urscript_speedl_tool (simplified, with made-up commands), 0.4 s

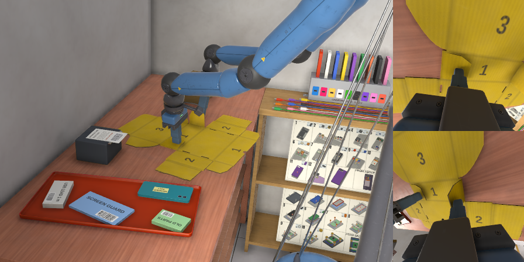R 48 664 1584, -16 93 -32, 42 36 83, 0. L -40 704 1419, 8 98 16, 45 -17 88, 0. Base. Camera 725, 2 43 90, 100 -4 0

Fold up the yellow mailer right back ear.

right: speedl(in_tool([0.001, -0.035, 0.111, -0.39, 0.01, -0.01]), a=5)
right: rq_move(254)
left: speedl(in_tool([0.000, -0.001, 0.000, 0.00, 0.00, 0.00]), a=5)
left: rq_move(254)
set_base([0.000, 0.000, 0.000])
